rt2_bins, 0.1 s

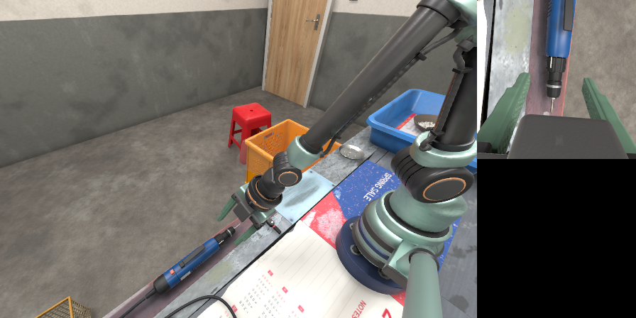R 253 264 818, 31 32 -90, 94 4 33, 59. Camera 46 407 1256, 59 -48 -65, -63 -78 0

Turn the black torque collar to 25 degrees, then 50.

0 128 128 127 129 129 128 89
